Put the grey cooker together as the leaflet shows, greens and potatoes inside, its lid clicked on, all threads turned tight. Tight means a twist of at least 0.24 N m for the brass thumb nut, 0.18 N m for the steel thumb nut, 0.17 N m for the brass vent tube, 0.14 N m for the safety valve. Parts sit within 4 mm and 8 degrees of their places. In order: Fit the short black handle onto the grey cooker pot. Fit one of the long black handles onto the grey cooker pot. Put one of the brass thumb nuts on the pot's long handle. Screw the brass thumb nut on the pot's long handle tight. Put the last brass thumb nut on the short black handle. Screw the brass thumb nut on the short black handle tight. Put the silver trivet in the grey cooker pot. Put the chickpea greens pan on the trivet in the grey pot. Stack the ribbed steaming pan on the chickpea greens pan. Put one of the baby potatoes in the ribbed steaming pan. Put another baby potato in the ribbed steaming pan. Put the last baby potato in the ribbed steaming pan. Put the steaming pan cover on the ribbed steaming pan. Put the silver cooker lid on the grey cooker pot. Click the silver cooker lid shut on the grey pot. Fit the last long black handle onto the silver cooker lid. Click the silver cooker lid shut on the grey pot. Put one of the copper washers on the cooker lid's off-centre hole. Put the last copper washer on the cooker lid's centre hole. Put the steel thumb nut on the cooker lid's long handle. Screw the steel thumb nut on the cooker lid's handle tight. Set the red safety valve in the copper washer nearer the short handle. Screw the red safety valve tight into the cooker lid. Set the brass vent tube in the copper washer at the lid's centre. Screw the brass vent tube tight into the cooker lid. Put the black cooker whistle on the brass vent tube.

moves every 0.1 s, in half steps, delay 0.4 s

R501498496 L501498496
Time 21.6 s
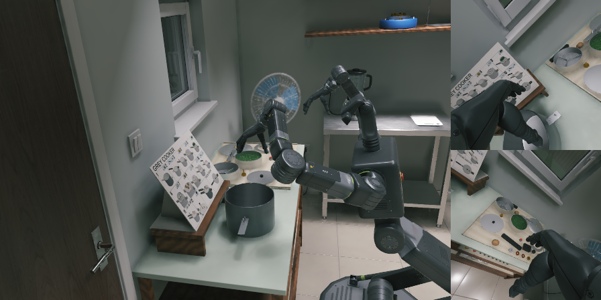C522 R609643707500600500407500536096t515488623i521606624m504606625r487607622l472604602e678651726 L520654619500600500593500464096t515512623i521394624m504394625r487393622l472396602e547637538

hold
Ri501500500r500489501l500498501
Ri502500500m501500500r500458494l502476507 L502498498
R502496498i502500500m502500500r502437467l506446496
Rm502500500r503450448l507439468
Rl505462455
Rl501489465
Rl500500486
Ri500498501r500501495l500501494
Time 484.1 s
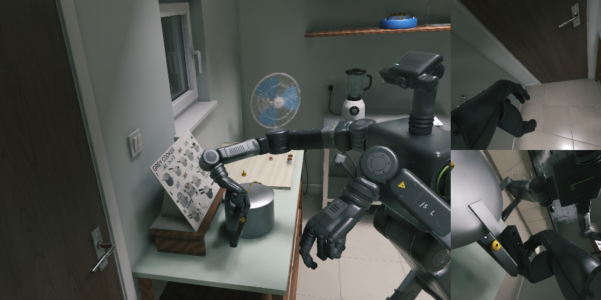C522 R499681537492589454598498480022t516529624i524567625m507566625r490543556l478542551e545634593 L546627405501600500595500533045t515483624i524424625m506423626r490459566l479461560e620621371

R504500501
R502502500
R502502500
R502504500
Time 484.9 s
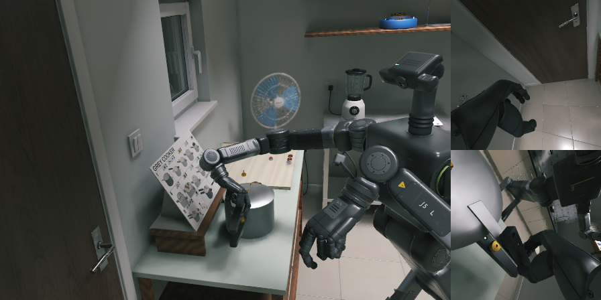C522 R499681537492589454598498480022t516529624i524567625m507566625r490543556l478542551e546634593 L546627405501600500595500532045t515483624i524424625m506423626r490459566l479461560e620621371

hold
R502502498
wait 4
R506500501
hold
R506500503
R506496501
R504498501
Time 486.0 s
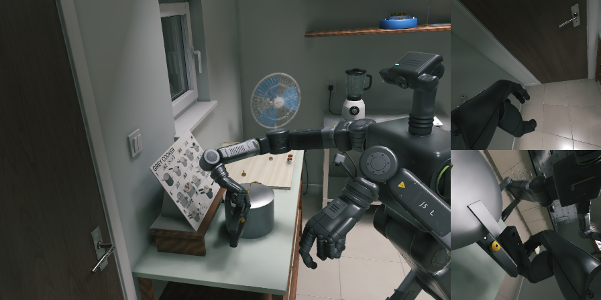C522 R499681537492589454598498480022t516529624i524567625m507566625r490543556l478542551e546635593 L546627405501600500595499532045t515483624i524424625m506423626r490459566l479461560e620621371

R504496503
hold
R502498500
R502500498500500500500
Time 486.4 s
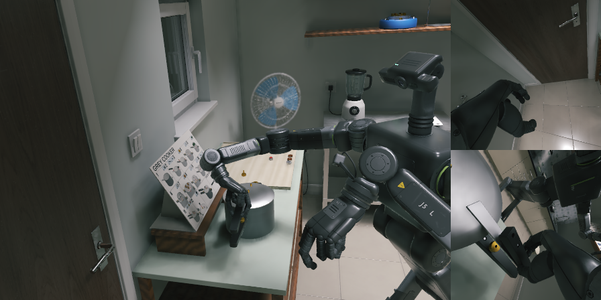C522 R500681537492589454598498480023t515529624i524566625m507566625r490543556l478542551e546634594 L546627405501600500595499533045t515483624i524424625m506423626r490459566l479461560e620621371

R502502498
R502504498
R501502496
hold
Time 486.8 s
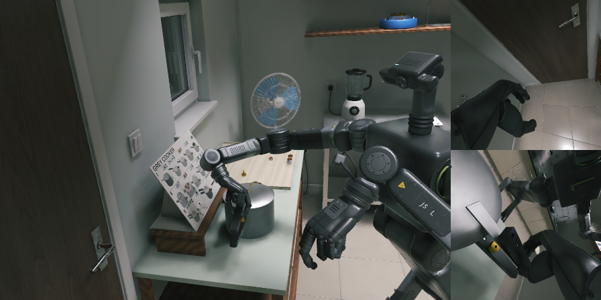C522 R500681537492589454598498480022t515529624i524566625m507566625r490543556l478542551e546635594 L546627405501600500595500533045t515483624i524424625m506423626r490459566l479461560e620621371

R498500498
R496496497
R497496495t503521493i499491498m499487494
R499496496
R498496498
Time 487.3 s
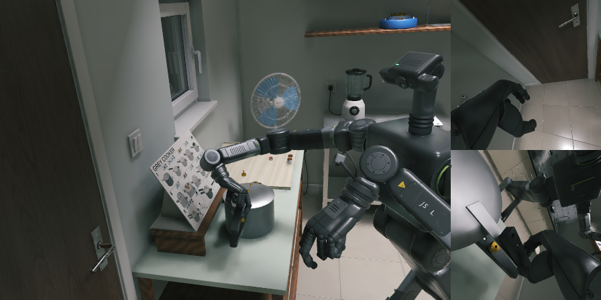C522 R500681537493589455598498480022t515529624i524566625m507566625r490543556l478542551e546635593 L546627405501600500595500532045t515483624i524424625m506423626r490459566l479461560e620621371

hold
R500494498
hold
R500498500
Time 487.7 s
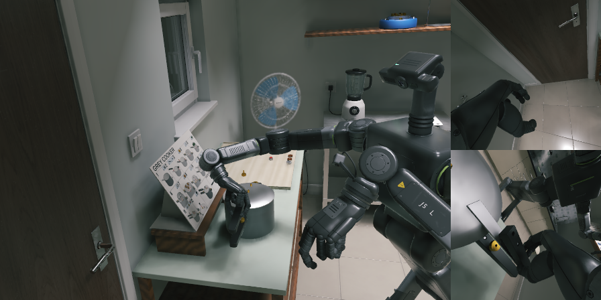C522 R499681537493589455598498480022t517529624i524567625m507566625r490543556l478542551e545635593 L546627405501600500595499532045t515483624i524424625m506423626r490459566l479461560e620621371

Rt500520494m499488495
R502502498
hold
hold
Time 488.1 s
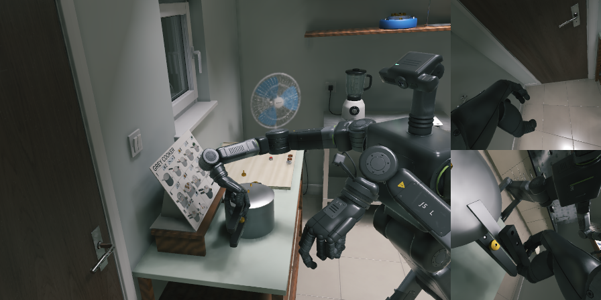C522 R499680537493589455598498480022t518529624i524567625m507566625r490543556l478542551e545634592 L546627405501600500595499533045t515483624i524424625m506423626r490459566l479461560e620621371

R502500498
hold
R503500496t499520493
R502500498
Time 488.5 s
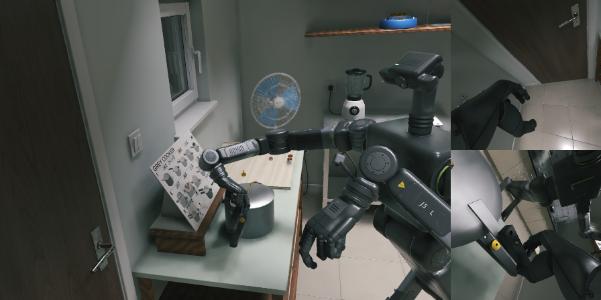C522 R499681537493589455598498480023t518529624i524567625m507565625r490543556l478542551e545635592 L546627405501600500595500533045t515483624i524424625m506423626r490459566l479461560e620621371

R503502496
hold
R503504496
R501504496498498502500
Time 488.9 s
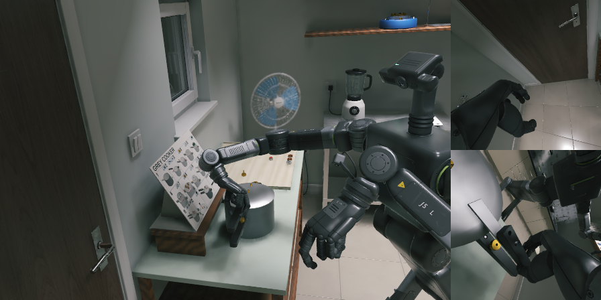C522 R499681537493589454598498480023t518529624i524567625m507565625r490543556l478542551e545635592 L546627405501600500595500533045t515483624i524424625m506423626r490459566l479461560e620621371

hold
R502502498
R502502498498500502500
hold
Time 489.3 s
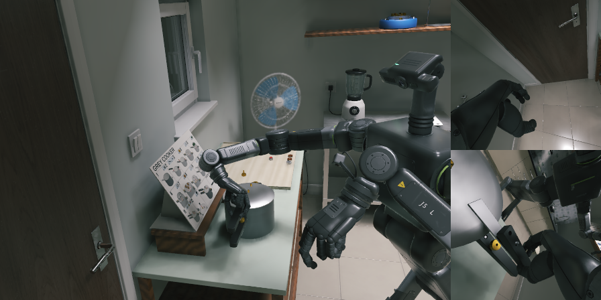C522 R499681537492589454598498480022t517529624i524567625m507566625r490543556l478542551e545635592 L546627405501600500595500533045t515483624i524424625m506423626r490459566l479461560e620621371

hold
R500498498
R502500500
R502498500t499520494
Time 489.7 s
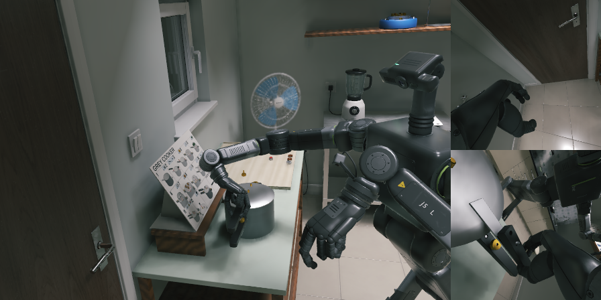C522 R499681537492588453598499480022t517529624i524567625m507566625r490543556l478542551e546635593 L546627405501600500595500533045t515483624i524424625m506423626r490459566l479461560e620621371

R506496499
R504498499
R504496501
R500494498
